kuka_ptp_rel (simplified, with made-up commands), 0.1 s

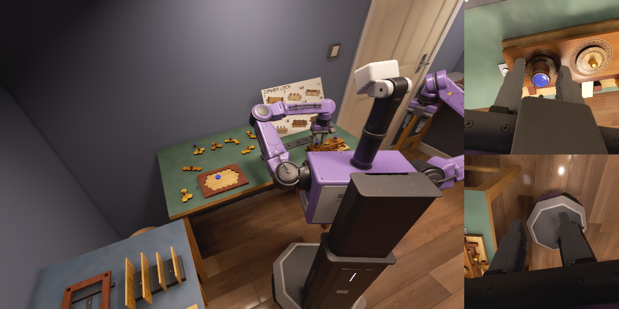R joints 159 79 59 115 43 165 16, 350 -360 191, 0 -1 -100, -77 -64 0, 40. L joints 119 24 78 104 -33 -102 111, 425 19 58, 0 0 -100, 6 -100 0, 40. Torso joints 604. Base. Camera -523 385 748, 78 9 -63, 6 -100 -7

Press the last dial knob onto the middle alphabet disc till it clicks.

R: PTP_REL {A1 -0.12, A2 -0.11, A3 0.15, A4 0.01, A5 0.13, A6 -0.07, A7 0.17}
L: PTP_REL {A1 1.38, A2 2.15, A3 -0.13, A4 0.75, A5 1.58, A6 -1.29, A7 -0.71}
